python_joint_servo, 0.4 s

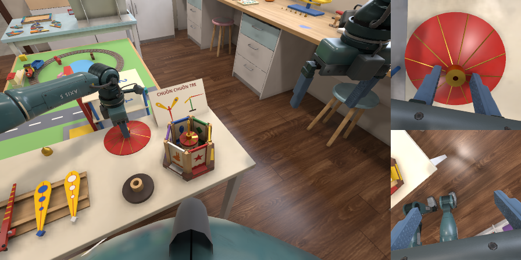R joints 106 60 -89 108 -77 101 -131, 419 -278 1013, 0 1 -100, 0 -100 -1, 110. L joints 75 34 -87 67 -99 81 -32, 565 240 780, -1 0 -100, -91 -41 1, 44. Torso joints 331. Base. Camera 109 -1 1259, 68 -1 -73, -2 -100 0
right.servo_j([1.856, 1.056, -1.550, 1.893, -1.346, 1.771, -2.279])
right.gripper.move(0.110)
left.servo_j([1.316, 0.595, -1.517, 1.170, -1.725, 1.416, -0.563])
left.gripper.move(0.044)
torso.move(0.331)
base.move(0.000, 0.000, 0.000)

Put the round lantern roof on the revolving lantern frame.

left.servo_j([1.318, 0.595, -1.517, 1.172, -1.725, 1.418, -0.562])
left.gripper.move(0.021)
